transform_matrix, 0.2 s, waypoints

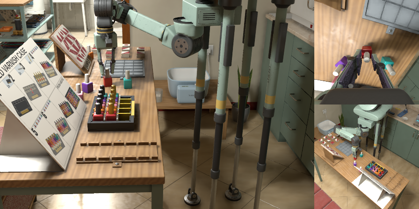R 597 110 72, 0 0 -100, -100 -6 0, 27. Base. Camera 737 1594 562, -21 -89 -40, -97 23 1
matrix: 0.058 -0.998 -0.002 0.597 -0.998 -0.058 0.004 0.110 -0.004 0.001 -1.000 0.072; gripper: 0.027
base: 0.000 0.000 0.000

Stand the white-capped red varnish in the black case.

matrix: 0.058 -0.998 -0.001 0.597 -0.998 -0.058 0.004 0.110 -0.004 0.001 -1.000 0.069; gripper: 0.007
